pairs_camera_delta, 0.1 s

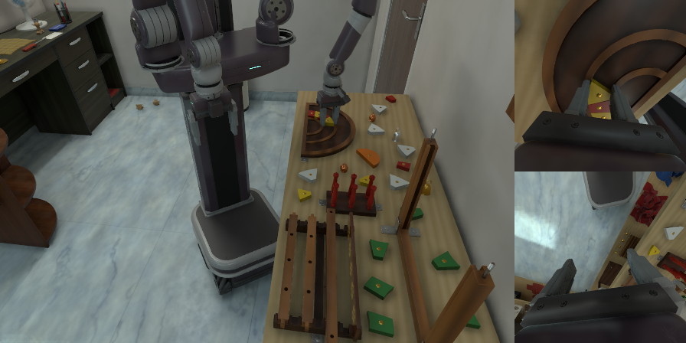R -112 -101 918, 4 76 65, 91 -30 29, 94. L 275 -196 1316, 4 77 64, -98 16 -13, 38. Base. Camera 745, -4 -76 -65

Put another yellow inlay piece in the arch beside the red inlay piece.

R: position x=+0 y=+0 z=+0 rotation rx=+0.0 ry=+0.0 rz=+0.0 | L: position x=+0 y=+1 z=+0 rotation rx=+0.0 ry=+0.0 rz=+0.1 grip=+10 | base forward=+0 left=+0 turn_left=+0.0
